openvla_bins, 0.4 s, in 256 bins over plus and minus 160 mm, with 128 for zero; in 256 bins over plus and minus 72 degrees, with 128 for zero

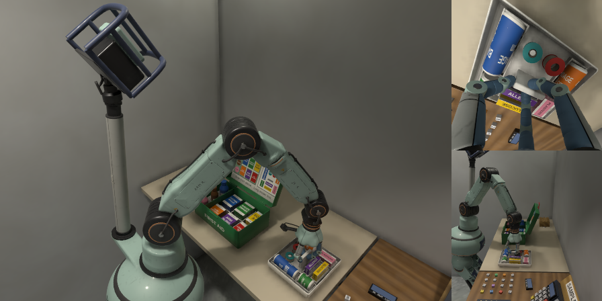R 295 388 1088, 1 86 52, 74 -35 57, 20, tips 0 -29 145, 11 4 146, -11 5 146. Base. Camera 962, -1 -86 -51

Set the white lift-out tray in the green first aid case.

102 71 122 128 148 140 8 128 128 128 128 128 128 128 128 128 128 128 128
